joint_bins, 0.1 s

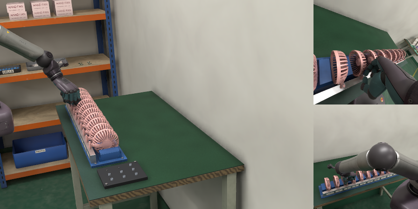R joints -72 59 -52 98 12 44 93, 490 182 849, 0 5 -100, 41 -91 -5, 0, tips 18 34 107, 19 52 108, 6 44 69, -10 40 61, -20 38 56. Torso joints 677. Base. Camera -249 -1376 1408, 58 74 -32, 77 -63 -5

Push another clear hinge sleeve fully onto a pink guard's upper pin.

128 128 128 128 128 128 128 0 128 128 128 128 128 128 128 128 128 128 128 128 128 128 128 128 128 128 128
